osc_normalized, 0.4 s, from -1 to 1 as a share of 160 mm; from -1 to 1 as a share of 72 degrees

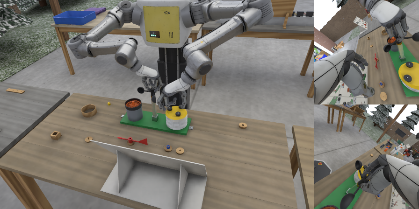R 496 61 226, -5 -1 -100, -27 96 0, 17, tips 15 32 134, 27 64 136, 7 66 136, -11 47 60. L 640 213 247, -1 0 -100, -35 94 1, 70, tips 12 -8 134, 25 -97 135, 7 -92 135, -11 -44 71. Base. Camera 1404 446 847, -75 -30 -59, -33 94 -7

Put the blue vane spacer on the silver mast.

[-0.001, -0.003, 0.081, 0.000, 0.000, 0.000, 0.40, -0.005, -0.030, -0.001, -0.008, 0.056, -0.002, 0.000, 0.049, 0.000, 0.000, -0.008, 0.046, 0.110, -0.070, -0.555, -0.003, 0.003, -0.036, 0.25, 0.012, -0.079, -0.002, -0.002, 0.093, -0.002, 0.000, 0.088, 0.001, 0.000, 0.000, 0.000, 0.000, 0.000, 0.000]
